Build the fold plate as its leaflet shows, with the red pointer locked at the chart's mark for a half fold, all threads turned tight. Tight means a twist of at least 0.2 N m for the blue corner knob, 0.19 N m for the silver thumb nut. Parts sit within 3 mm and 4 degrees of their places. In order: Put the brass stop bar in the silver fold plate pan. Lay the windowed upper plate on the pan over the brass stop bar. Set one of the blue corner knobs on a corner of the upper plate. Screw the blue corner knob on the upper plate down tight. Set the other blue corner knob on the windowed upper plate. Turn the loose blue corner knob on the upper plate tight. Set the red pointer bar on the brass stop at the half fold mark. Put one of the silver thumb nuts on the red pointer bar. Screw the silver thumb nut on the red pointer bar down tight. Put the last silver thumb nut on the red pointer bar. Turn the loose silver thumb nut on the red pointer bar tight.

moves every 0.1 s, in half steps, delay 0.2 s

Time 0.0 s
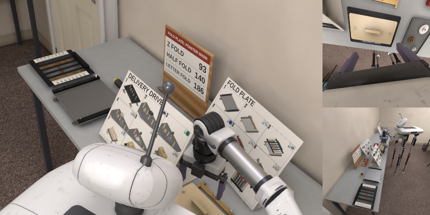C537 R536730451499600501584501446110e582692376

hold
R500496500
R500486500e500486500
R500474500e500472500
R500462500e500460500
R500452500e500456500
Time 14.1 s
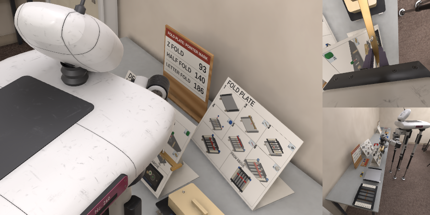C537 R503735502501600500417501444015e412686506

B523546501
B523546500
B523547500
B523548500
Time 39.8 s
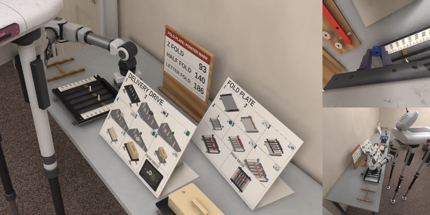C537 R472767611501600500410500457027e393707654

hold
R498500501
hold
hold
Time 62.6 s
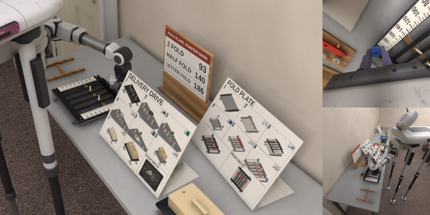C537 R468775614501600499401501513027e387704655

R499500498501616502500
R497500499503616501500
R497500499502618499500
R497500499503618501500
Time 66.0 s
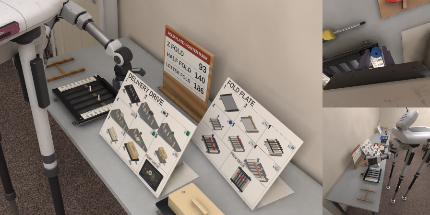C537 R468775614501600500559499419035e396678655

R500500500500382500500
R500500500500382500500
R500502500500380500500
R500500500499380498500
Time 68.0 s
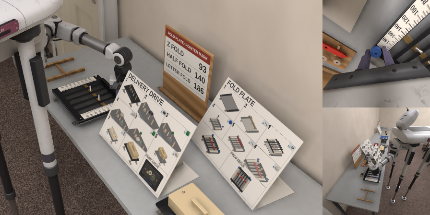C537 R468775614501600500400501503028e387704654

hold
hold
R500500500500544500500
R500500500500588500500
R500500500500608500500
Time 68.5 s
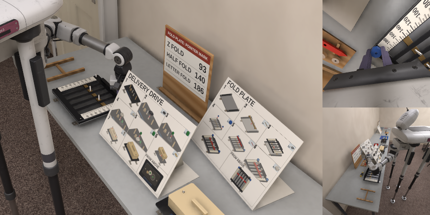C537 R468775614501600500400501503027e387704654

R498500501500610500500
R498500501502610499500
R500500500502608499500
R500500500502608499500
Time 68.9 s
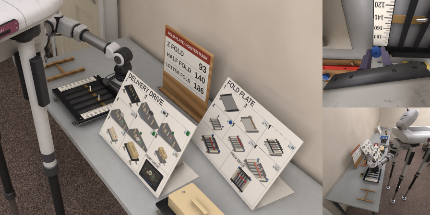C537 R468775614501600499430501572027e388698655

R500500500502610499500
R498500501502610499500
R498500501502610499500
R498500501502608499500
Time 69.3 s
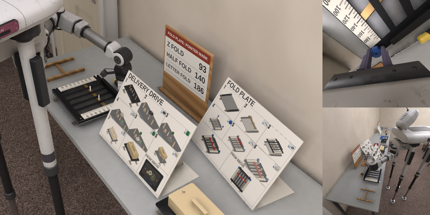C537 R468776614501600499502501600027e391691656

R500500500502608499500e511478499
R501500502502610499500
R501500502502610499500
R501500502502610499500
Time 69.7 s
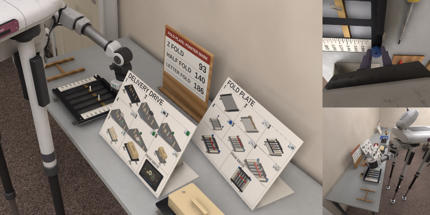C537 R468776614501600499572500570027e393686656

R501500502502608499500
R501500502502608499500
R501500502502606499500
R501500502501586497500e499490498
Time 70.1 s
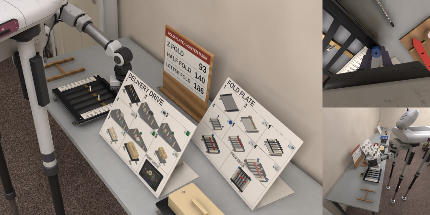C537 R467776614500600499599500488027e395680655

R501500502501566497500
R501500502501554497500
R503500501501552497500
R503500501502552499500
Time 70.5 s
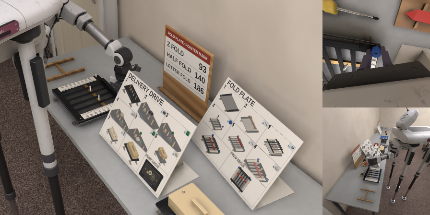C537 R467776614500600499580499439027e396678655

R503500501500552500500
R503500501500550500500
R503500501500548500500
R503500501500538500500
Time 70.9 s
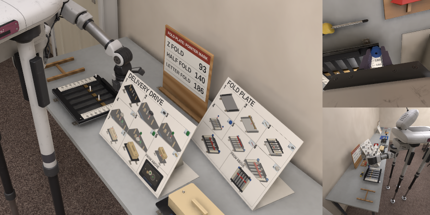C537 R467776614500600499556499417027e397676655

R503500501500526500500
R500500500500492500500
hold
hold
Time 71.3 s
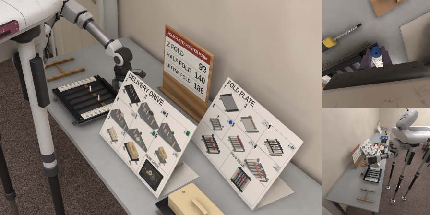C537 R467776614500600499536499407027e397675654

hold
hold
R500500500500538500500
R500500500500574500500
R500500500500560500500
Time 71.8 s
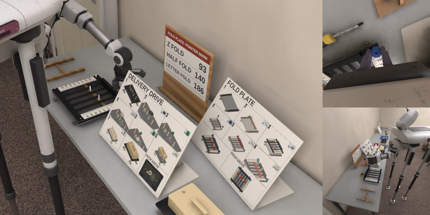C537 R467776614500600499540499408027e397675654

R500500500500524500500
R500500500500506500500
hold
R500500500500502500510
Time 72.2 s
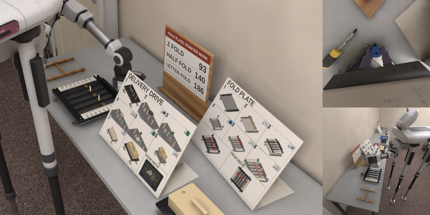C537 R467776614500600499509499400027e398674654

R500500500500502500508
hold
hold
hold
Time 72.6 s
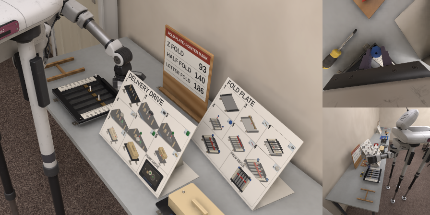C537 R467776614500600499508499400031e398674654

hold
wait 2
R500488500500494500500
R502474499500486500500
R509456500500474500500
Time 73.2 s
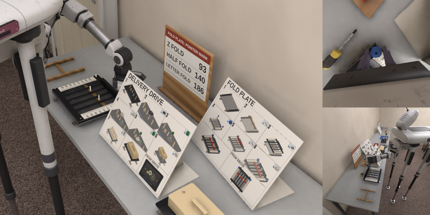C537 R467776614500600499507499400035e398674654

R520448496500464500500
R546460493500458500500
R574482490500454500500
R603498488500446500500
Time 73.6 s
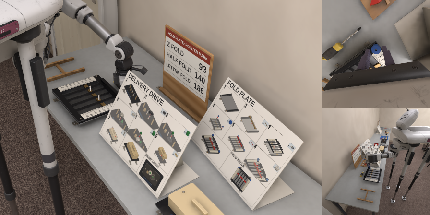C537 R469768614500600499524499403035e397670653

R620506484500440500500
R627510475500438500500
R626512465500438500500
R623512455500436500500
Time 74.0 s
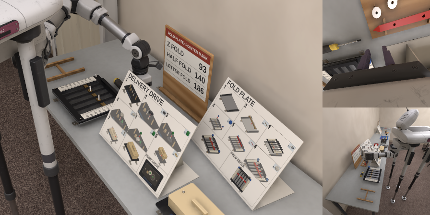C537 R489766611500600500559500419035e415672651

R619510448502436499500
R609510444501442497500
R595508445501450497500
R574506456501460497500
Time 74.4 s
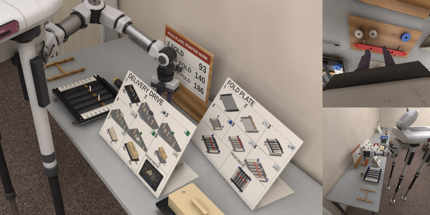C537 R514768602499600500589501454035e439679641

R553506467499470498500
R533504480499480498500
R521502489500488500500
hold
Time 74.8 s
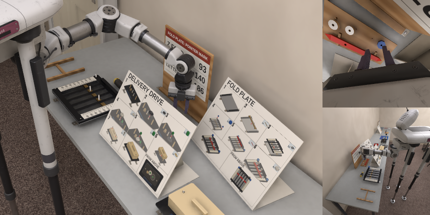C537 R530770593500600500598500483035e453683630

hold
R500500500
hold
hold
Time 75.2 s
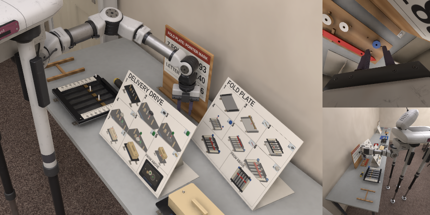C537 R533770591499600500599501488035e455684628

R500508500
R501520502502504499500
R501534502
R501540502499506498500
R501540502
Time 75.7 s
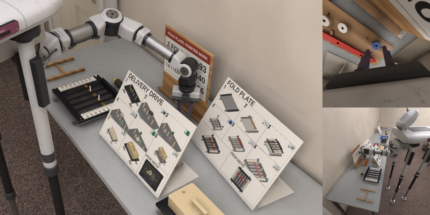C537 R533773591500600500599500486035e455685628

R501534502
R500524500
R500516500
hold
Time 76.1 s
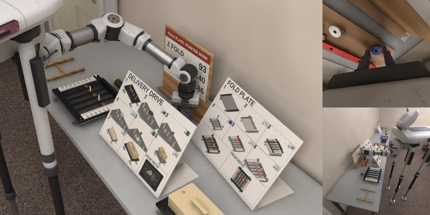C537 R533781591500600500599500484035e456689627

hold
R500500500500500500465
hold
hold
hold
